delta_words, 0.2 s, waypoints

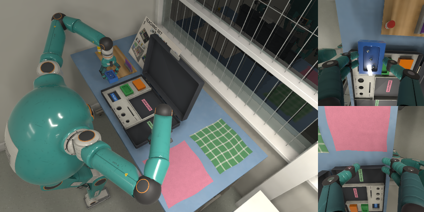R 71 953 512, 0 100 1, -83 1 -55, 50, tips 0 -34 145, 12 33 147, -12 33 147. L -228 1004 987, 0 100 1, 84 -1 54, 53, tips 0 35 145, 12 -35 146, -12 -35 147. Base. Camera 1129, 6 80 60, 100 -7 0

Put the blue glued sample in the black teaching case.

R right 0 tipaway 0 open 1t500499500i500500500m500500500 L right 25 down 24 near 81 cw 1 close 15t500485497i500512498m500512498 B500500500
